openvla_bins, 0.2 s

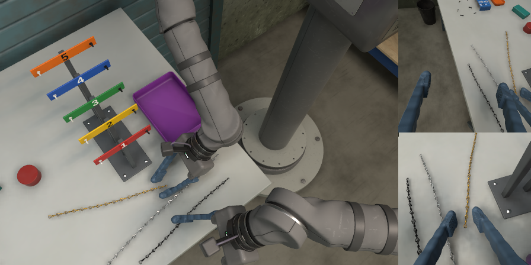R -94 135 886, -58 60 54, -50 -79 35, 30. L -25 246 710, -66 44 61, -23 -89 39, 124. Camera 885, 1 -41 -91

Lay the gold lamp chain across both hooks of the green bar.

128 128 128 128 128 128 41 128 128 128 128 128 128 255
